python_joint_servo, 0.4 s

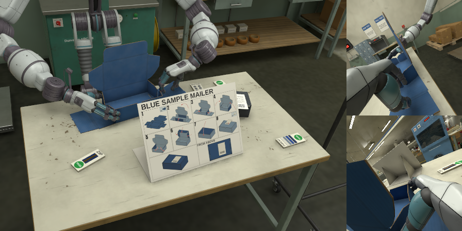R joints 37 43 -45 88 119 -28 -9, 664 -99 48, -11 89 -44, 99 16 6, 119, tips 21 -26 144, 30 143 143, 6 141 150. L joints 39 42 -31 91 94 -72 -62, 609 201 54, -7 -24 -97, -16 96 -22, 40, tips 21 -28 153, 30 -87 154, 6 -90 155. Torso joints 533. Base. Camera 1907 -371 1019, -71 33 -62, 37 93 8
right.servo_j([0.647, 0.745, -0.788, 1.535, 2.083, -0.480, -0.165])
right.gripper.move(0.119)
right.move_thumb(0.021, -0.026, 0.144)
right.move_index(0.030, 0.143, 0.143)
right.move_middle(0.006, 0.141, 0.150)
left.servo_j([0.683, 0.741, -0.550, 1.593, 1.647, -1.252, -1.084])
left.gripper.move(0.040)
left.move_thumb(0.021, -0.028, 0.153)
left.move_index(0.030, -0.087, 0.154)
left.move_middle(0.006, -0.090, 0.155)
torso.move(0.533)
base.move(0.000, 0.000, 0.000)

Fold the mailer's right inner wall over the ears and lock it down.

right.servo_j([0.644, 0.742, -0.784, 1.530, 2.086, -0.483, -0.172])
right.move_thumb(0.018, -0.017, 0.147)
right.move_index(0.031, 0.136, 0.146)
right.move_middle(0.005, 0.123, 0.154)
left.servo_j([0.706, 0.672, -0.590, 1.582, 1.582, -1.219, -1.048])
left.gripper.move(0.036)
left.move_thumb(0.021, -0.029, 0.153)
left.move_index(0.030, -0.086, 0.155)
left.move_middle(0.006, -0.088, 0.155)
